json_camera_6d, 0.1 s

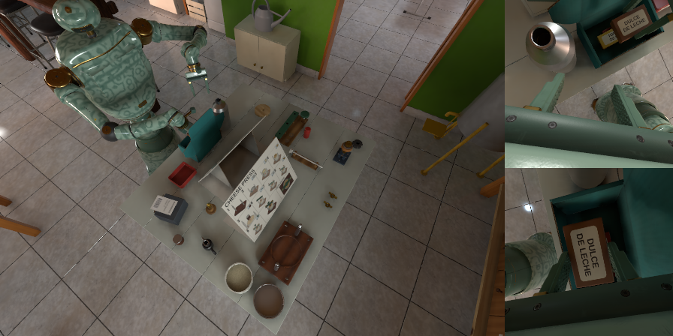R -322 -211 1313, 26 15 95, 82 48 -30, 54. L -286 -423 1311, 14 80 58, -97 24 -10, 69. Base. Camera 1156, -4 -50 -87
{"right": {"position": [-0.322, -0.211, 1.313], "rotation": [0.505, -0.863, 0.000, 0.823, 0.482, -0.302], "gripper": 0.054}, "left": {"position": [-0.286, -0.423, 1.311], "rotation": [0.218, 0.543, -0.811, -0.965, 0.243, -0.096], "gripper": 0.069}, "base": [0.000, 0.000, 0.000]}

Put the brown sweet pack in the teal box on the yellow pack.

{"right": {"position": [-0.314, -0.195, 1.332], "rotation": [0.506, -0.862, 0.000, 0.822, 0.483, -0.302], "gripper": 0.044}, "left": {"position": [-0.286, -0.423, 1.311], "rotation": [0.218, 0.543, -0.811, -0.965, 0.243, -0.096], "gripper": 0.069}, "base": [0.000, 0.000, 0.000]}
